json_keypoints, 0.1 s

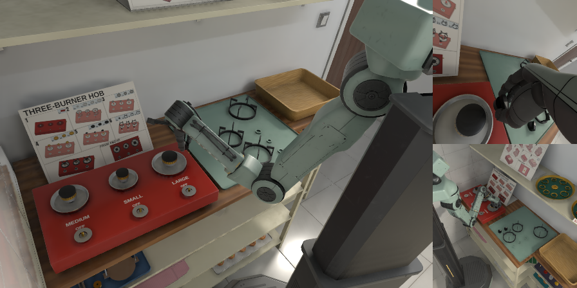R 474 326 153, 3 -1 -100, 91 -42 4, 26, tips 20 33 148, 32 80 150, 8 78 149, -14 52 68. Base. Camera -385 467 909, 72 -23 -65, -22 -97 9
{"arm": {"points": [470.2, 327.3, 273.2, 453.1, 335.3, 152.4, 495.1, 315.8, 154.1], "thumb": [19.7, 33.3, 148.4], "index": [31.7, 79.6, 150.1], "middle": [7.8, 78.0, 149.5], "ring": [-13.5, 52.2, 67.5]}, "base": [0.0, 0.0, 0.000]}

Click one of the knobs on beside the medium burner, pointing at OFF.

{"arm": {"points": [457.1, 359.0, 279.9, 446.2, 362.1, 159.4, 476.4, 353.3, 160.5], "thumb": [24.2, 64.5, 137.3], "index": [28.6, 61.3, 144.2], "middle": [8.0, 64.0, 143.5], "ring": [-13.5, 52.2, 67.6]}}
